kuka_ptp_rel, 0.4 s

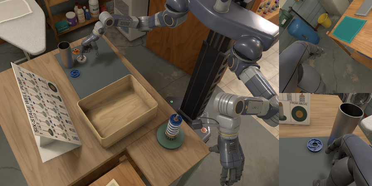R joints 87 50 -62 96 52 -72 34, 489 -460 99, 25 35 -90, 80 -60 -1, 43, tips 15 7 125, 15 86 125, 6 43 74, -10 40 66, -21 39 60. L joints 52 101 -61 69 51 -109 63, 556 437 331, -1 0 -100, -50 -87 0, 96, tips 15 12 123, 21 -106 124, 4 -106 125, -13 -107 122, -28 -104 102. Torso joints 580. Base. Camera 965 438 1126, -42 -41 -81, -74 67 5

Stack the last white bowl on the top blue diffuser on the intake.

R: PTP_REL {A1 -0.79, A2 2.46, A3 3.02, A4 -13.71, A5 3.36, A6 5.57, A7 -8.81}
R: GRIP(42.5)
L: PTP_REL {A1 0.00, A2 0.06, A3 0.03, A4 -0.07, A5 0.03, A6 -0.01, A7 -0.06}
